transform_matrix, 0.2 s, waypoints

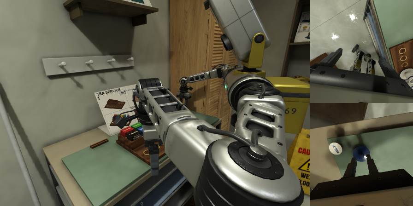R 367 -550 68, 0 0 -100, -94 35 0, 30. L 321 294 198, 0 0 -100, 44 -90 0, 110. Base. Camera 169 664 501, 33 -89 -31, -94 -33 -4
right matrix: -0.348 -0.937 -0.003 0.367 -0.937 0.348 0.002 -0.550 -0.001 0.004 -1.000 0.068; gripper: 0.030
left matrix: 0.896 0.443 0.004 0.321 0.443 -0.896 -0.003 0.294 0.003 0.004 -1.000 0.198; gripper: 0.110
base: 0.000 0.000 0.000

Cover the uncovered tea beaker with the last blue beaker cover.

right matrix: -0.356 -0.934 -0.002 0.367 -0.934 0.356 0.001 -0.550 0.000 0.002 -1.000 0.048
left matrix: 0.900 0.437 0.002 0.321 0.437 -0.900 -0.006 0.294 -0.001 0.006 -1.000 0.198
